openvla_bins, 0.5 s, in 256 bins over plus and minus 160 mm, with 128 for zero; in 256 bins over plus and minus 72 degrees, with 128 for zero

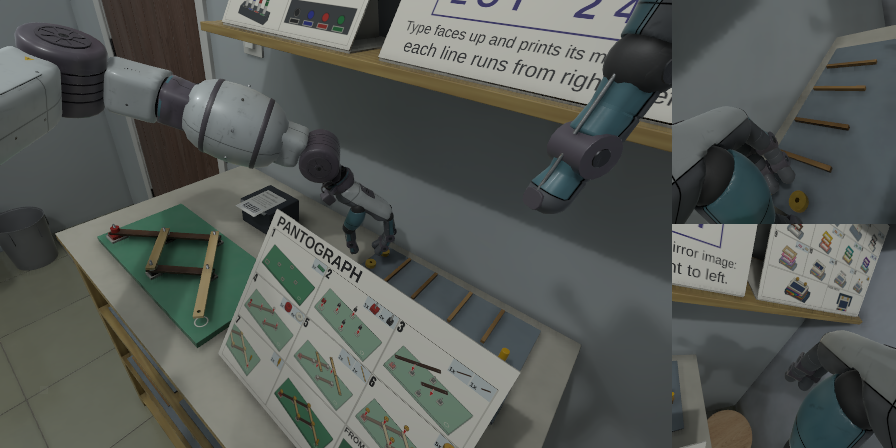R 188 -21 198, -5 82 57, 100 0 9, 119, tips 21 -14 152, 30 130 154, 6 130 155. L 72 52 857, -6 82 57, -98 5 -18, 35, tips 22 -30 153, 33 -86 154, 9 -86 154. Base. Camera 609, 6 -81 -58

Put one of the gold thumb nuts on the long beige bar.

128 128 128 128 128 128 255 128 128 128 128 128 128 128 128 128 135 135 135 129 124 125 76 128 128 128 128 128 128 128 128 128 128 128 128
